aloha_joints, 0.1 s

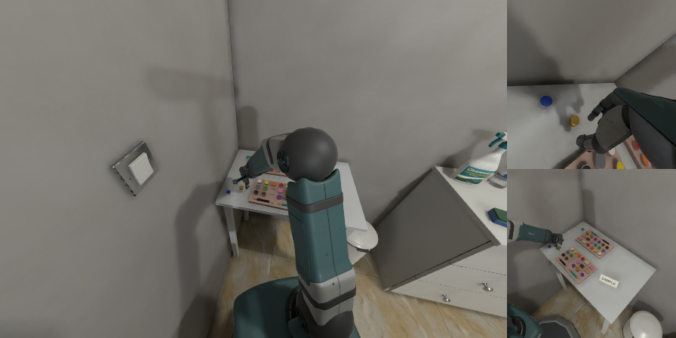R joints -10 26 114 4 0, 600 112 47, 0 0 -100, 98 18 0, 19, tips 15 23 125, 16 71 125, 6 44 74. Torso joints 530. Base. Camera 22 160 687, 72 -11 -68, -15 -99 0
[-0.177, 0.450, 1.988, 0.062, -0.002, 0.20, 0.015, 0.023, 0.125, 0.016, 0.071, 0.125, 0.006, 0.044, 0.074, 0.530, 0.000, 0.000, 0.000]

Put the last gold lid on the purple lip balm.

[-0.197, 0.479, 1.968, 0.047, 0.008, 0.20, 0.015, 0.023, 0.124, 0.016, 0.071, 0.125, 0.006, 0.044, 0.075, 0.530, 0.000, 0.000, 0.000]
